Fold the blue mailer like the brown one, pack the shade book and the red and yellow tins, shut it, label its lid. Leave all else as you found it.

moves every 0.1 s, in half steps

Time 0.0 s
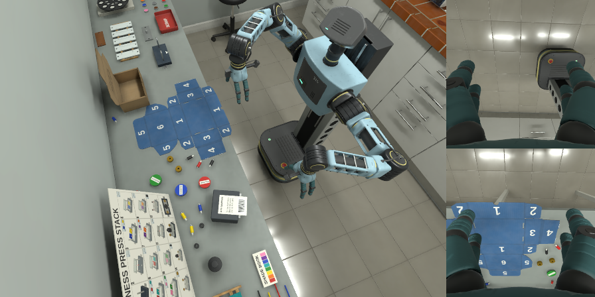C564 R511698418500600500536500407112t519434631i519566631m481566631r481434631e548661483 L573731324500600500464500593112t519566631i519434631m481434631r481566631e646698327

R502500504 L500498503
R502496504 L500496503
R502490504e500492497 L500488503e498490499
R500478503e498482496 L503478503e500478500
R502466501e498468496 L503466503e500466500
R503456503e498458496 L503454503e500454500
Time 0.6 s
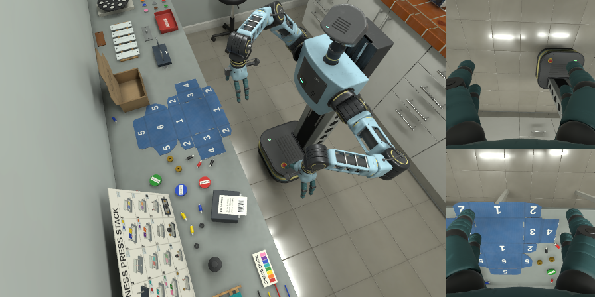C564 R511696418500600500536500407112t519434631i519566631m481566631r481434631e548658483 L573729324500600500464500593112t519566631i519434631m481434631r481566631e646696327

R502444504e501450496 L500442503e497446500
R502434504e501448493 L500432503e497440500
R500434503e501446493 L500432503e497438500
R500436503e501446493 L500434503e497438500
R502440504e501446496 L502440501e497440500
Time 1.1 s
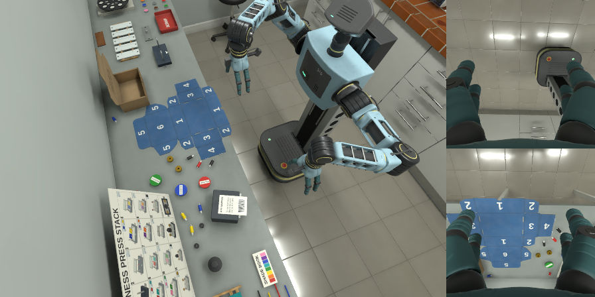C564 R511683418500600500536500407112t519434631i519566631m481566631r481434631e548647482 L573715324500600500464500593112t519566631i519434631m481434631r481566631e645684327

R502444504e500448497 L503446503e500444500
R502446504e500448497 L502446504e500446500
R502444504e498448496 L502444504e497444500
R502446504e500448497 L500444503e497444500
R503446503e500448497 L500446503e498446499
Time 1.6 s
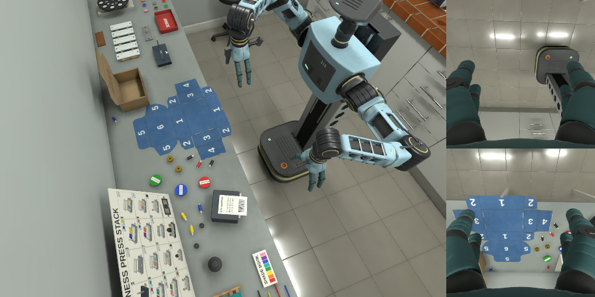C564 R511673418500600500536500407112t519434631i519566631m481566631r481434631e549636482 L573705324500600500464500593112t519566631i519434631m481434631r481566631e645673327

R502446504e498448496 L500444503e498444499
R502446504e497448497 L503444503e500446500
R502444504e498448496 L503442503e500444500
R502444504e498448496 L502442504e498444499
R500446503e498448496 L500446503e497444500
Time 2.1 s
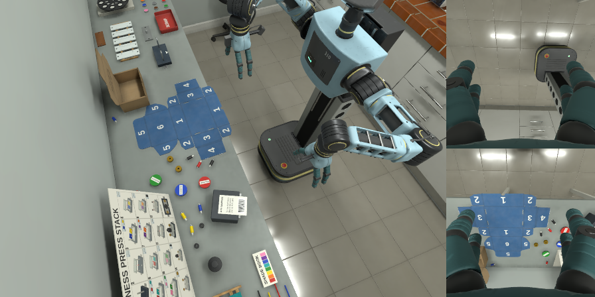C564 R511660418500600500536500407112t519434631i519566631m481566631r481434631e548625482 L573693324500600500464500593112t519566631i519434631m481434631r481566631e645662327

R500444503e498446496 L500444503e497442500
R502442504e500444497 L500442503e497440500
R502442504e500444497 L502442504e500442500
R503442503e500446497 L503440503e500442500
R502444504e498446496 L503442503e500442500
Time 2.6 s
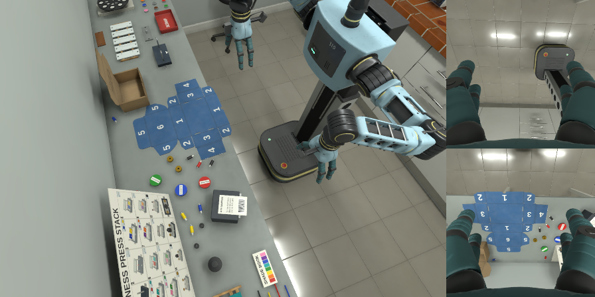C564 R511649418500600500536500407112t519434631i519566631m481566631r481434631e548613482 L573682324500600500464500593112t519566631i519434631m481434631r481566631e645650327

R502444504e500446497 L502442501e497442500
R502446504e500446497 L500446503e497444500
R502452504e497446500 L502450504e500446500
R502460504e496452502 L502460504e500452500
R502472504e497466500 L502472504e500466500
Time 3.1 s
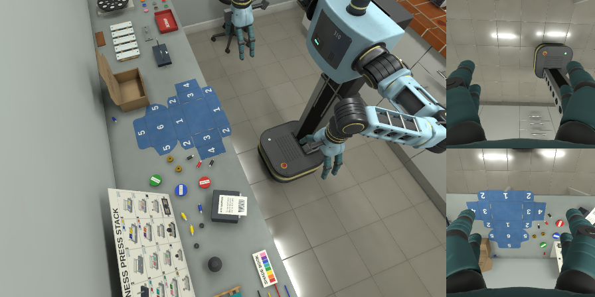C564 R511638418500600500536500407112t519434631i519566631m481566631r481434631e548601483 L573671324500600500464500593112t519566631i519434631m481434631r481566631e646639327

hold
hold
hold
hold
B503498500
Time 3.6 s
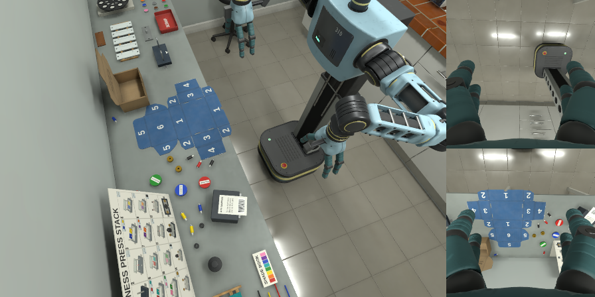C564 R511637418500600500536500407112t519434631i519566631m481566631r481434631e548599483 L573670324500600500464500593112t519566631i519434631m481434631r481566631e646637327

B511493499
B521486498
B532479497
B540473496
B547469496
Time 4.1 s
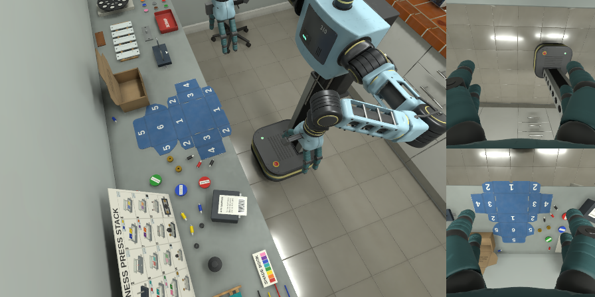C564 R494637423500600500535500406112t519434631i519566631m481566631r481434631e534599487 L554669329500600500465500594112t519566631i519434631m481434631r481566631e630636330

B550467496
B552466496
B550467496
B547469496
B540473496
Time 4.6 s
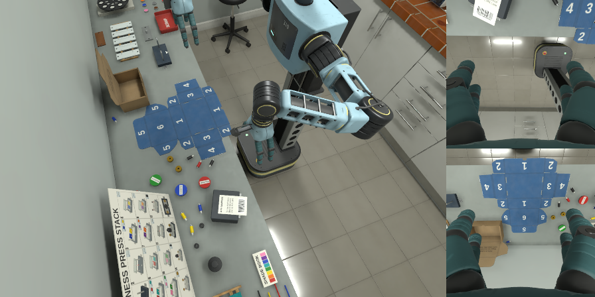C564 R462637431500600500534500406112t519434631i519566631m481566631r481434631e504599495 L521670336500600500466500594112t519566631i519434631m481434631r481566631e598637337

B532478497
B522485498
R512496501 B512493499
hold
hold
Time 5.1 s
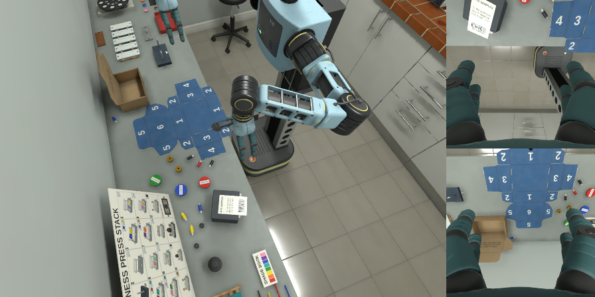C564 R453637435500600500533500406112t519434631i519566631m481566631r481434631e492599499 L512669339500600500467500594112t519566631i519434631m481434631r481566631e585637340

hold
hold
hold
hold
hold
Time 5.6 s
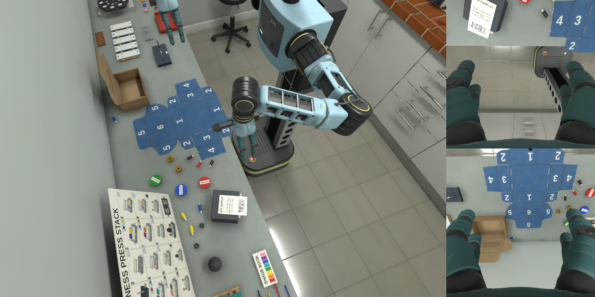C564 R453637434500600500533500406112t519434631i519566631m481566631r481434631e492599499 L511669339500600500467500594112t519566631i519434631m481434631r481566631e585637340

hold
R506498502
L501500506
L491502516505504504500
L476508532511508509500
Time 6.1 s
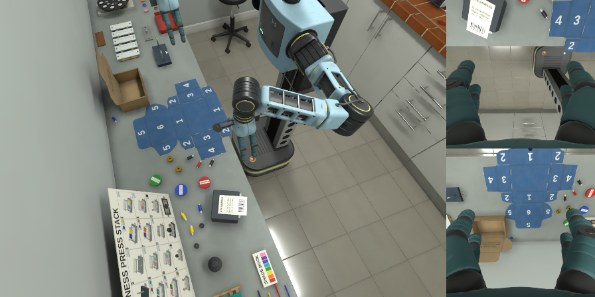C564 R453637434500600500533500406112t519434631i519566631m481566631r481434631e492599498 L511670339500600501467499594112t519566631i519434631m481434631r481566631e585637340

L459514554521512516500
L442520579530516523500
L427520605543518530500
L415516631555516537500
L405506654566512543500
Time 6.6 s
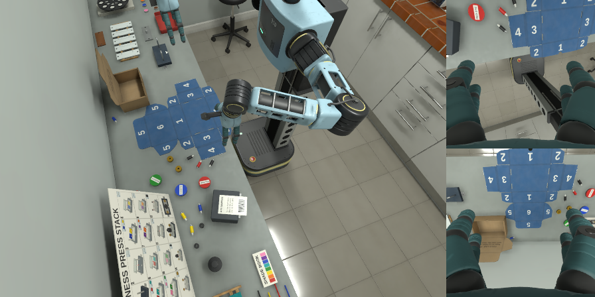C564 R453637434500600500533500406112t519434631i519566631m481566631r481434631e492599499 L497674359483595528481469593112t519566631i519434631m481434631r481566631e582636340

L400494667578504547500
L393476673586494548500
L389460665594478545500e467510497
L385450644598462540500e464512498
L381452610600444531500e464516498
